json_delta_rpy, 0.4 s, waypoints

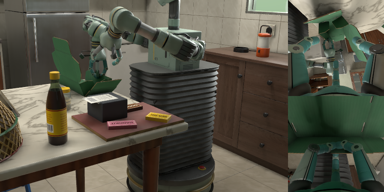R 472 -29 54, 1 1 -100, -46 -89 -1, 0, tips 0 -6 142, 6 1 141, -9 4 141. L 558 219 205, 0 -70 -71, 96 20 -19, 92, tips 0 54 147, 47 -27 146, -47 -27 147. Base. Camera 1194 1570 453, -51 -81 -27, -85 53 2

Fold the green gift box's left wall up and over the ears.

{"right": {"position": {"x": 0.7, "y": -1.6, "z": -11.1}, "rotation": {"roll": -0.5, "pitch": 0.5, "yaw": 0.0}, "grip": 0.07, "thumb": {"thumb_x": 0.0, "thumb_y": 15.6, "thumb_z": -10.2}, "index": {"index_x": -20.0, "index_y": -9.9, "index_z": -15.1}, "middle": {"middle_x": 21.8, "middle_y": -10.6, "middle_z": -14.7}}, "left": {"position": {"x": 46.5, "y": -15.2, "z": -3.7}, "rotation": {"roll": -4.8, "pitch": 10.6, "yaw": 2.8}, "thumb": {"thumb_x": 0.0, "thumb_y": 0.2, "thumb_z": 0.0}, "index": {"index_x": -0.5, "index_y": 0.2, "index_z": -0.1}, "middle": {"middle_x": 0.1, "middle_y": -0.3, "middle_z": 0.1}}}
